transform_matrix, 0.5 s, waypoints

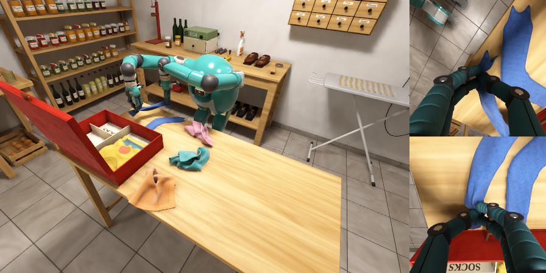R 601 -183 96, -1 1 -100, -6 100 1, 0, tips 0 -7 145, 12 4 146, -12 3 147. L 419 -95 96, -1 -1 -100, 83 55 -1, 0, tips 0 9 145, 12 -3 147, -12 -3 146. Base. Camera 1271 660 714, -68 -37 -63, -51 86 5
right matrix: -0.998 -0.057 -0.010 0.601 -0.057 0.998 0.006 -0.183 0.009 0.007 -1.000 0.096; gripper: 0.000; thumb: 0.000 -0.007 0.145; index: 0.012 0.004 0.146; middle: -0.012 0.003 0.147
left matrix: -0.553 0.833 -0.012 0.419 0.833 0.553 -0.006 -0.095 0.001 -0.013 -1.000 0.096; gripper: 0.000; thumb: 0.000 0.009 0.145; index: 0.012 -0.003 0.147; middle: -0.012 -0.003 0.146
base: 0.000 0.000 0.000

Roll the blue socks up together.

right matrix: -0.996 -0.087 -0.008 0.604 -0.087 0.996 0.011 -0.130 0.007 0.012 -1.000 0.095; thumb: 0.000 0.019 0.129; index: 0.012 -0.016 0.135; middle: -0.012 -0.019 0.134
left matrix: -0.578 0.816 -0.015 0.420 0.816 0.578 -0.005 -0.048 0.004 -0.015 -1.000 0.095; thumb: 0.000 -0.016 0.130; index: 0.012 0.020 0.134; middle: -0.012 0.016 0.135
